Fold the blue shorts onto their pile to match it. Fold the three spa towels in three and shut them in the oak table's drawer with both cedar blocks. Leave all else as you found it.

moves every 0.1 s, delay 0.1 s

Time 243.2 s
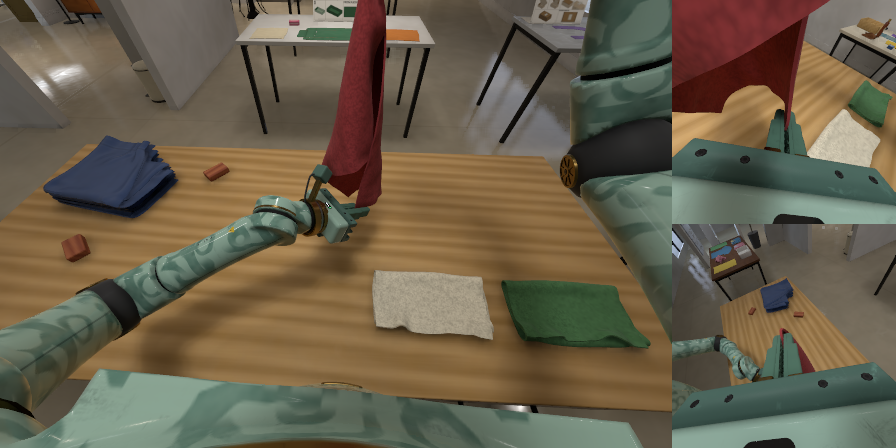C553 R518511351418550529533501594003e583544301 L521605336574544550556500417003e417597277

hold
hold
hold
hold
hold
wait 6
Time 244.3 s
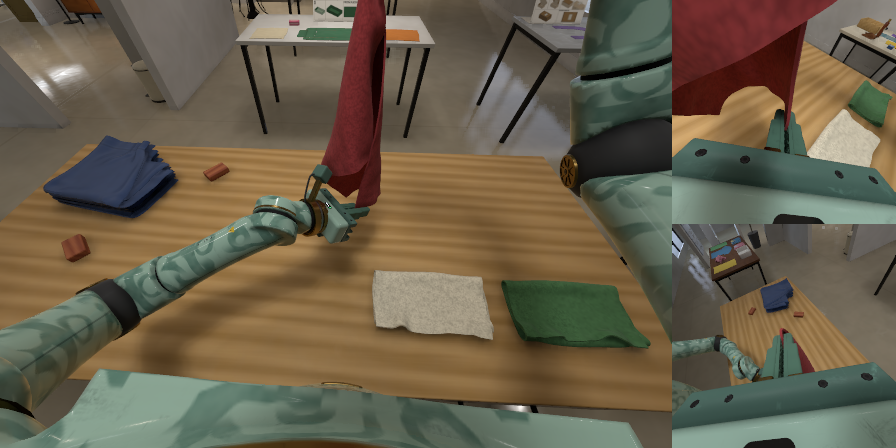C553 R518511351418550529533501594003e583544301 L521605336574544550556500417003e417597277

hold
hold
hold
hold
R495503506501504500500 L492489496498497502500
R490506513501509500500 L485479491496494505500e497497502
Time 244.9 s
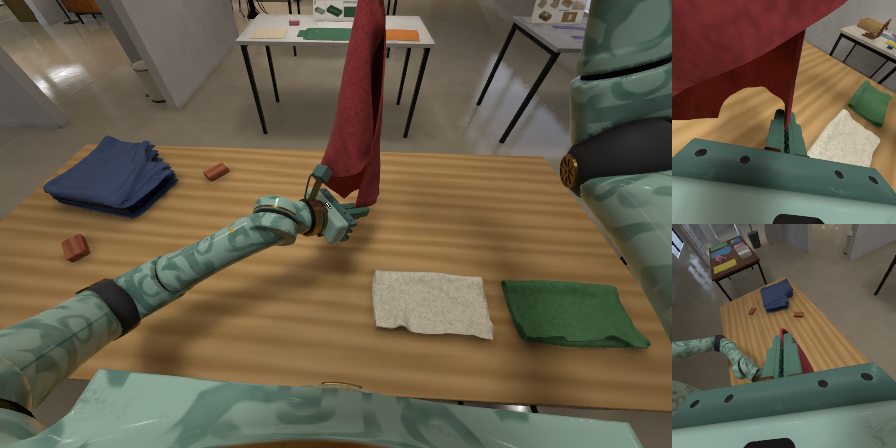C553 R518511351418550529533501594003e583544301 L521605336574544550556500417003e417597277

R486508516500511500500 L482474489495493506500e498494506
R486508516500512500500 L483473490495494506500e498491510
R488508516500512500500 L483473490495494506500
R488507516501512500500 L482474490494493506500
R488507516501512500500 L482474490495493506500
